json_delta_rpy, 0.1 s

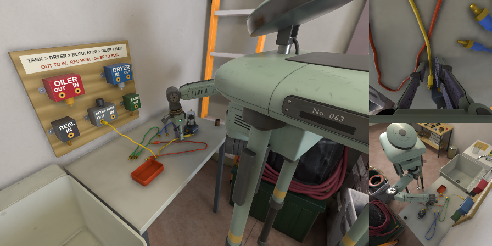R 623 -9 24, -3 -12 -99, 99 -16 -1, 22. Base. Camera -76 476 577, 70 -52 -49, -60 -80 -1

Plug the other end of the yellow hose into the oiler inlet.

{"arm": {"position": {"x": 0.1, "y": 0.4, "z": -0.9}}}
